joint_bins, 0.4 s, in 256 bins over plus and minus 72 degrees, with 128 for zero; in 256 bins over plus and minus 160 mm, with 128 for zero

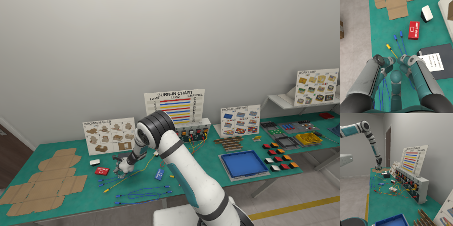R joints -35 52 105 93 32 13, 471 446 157, 0 64 -77, 42 -69 -58, 19, tips 0 -16 147, 16 -5 147, 10 13 146, 12 -17 93, -15 -5 147. Torso joints 834. Base. Camera 27 176 1009, 76 -12 -64, -16 -99 0

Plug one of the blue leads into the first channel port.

123 147 112 149 143 95 32 128 128 128 128 128 128 128 128 128 128 128 128 128 128 128 128 128 128 128
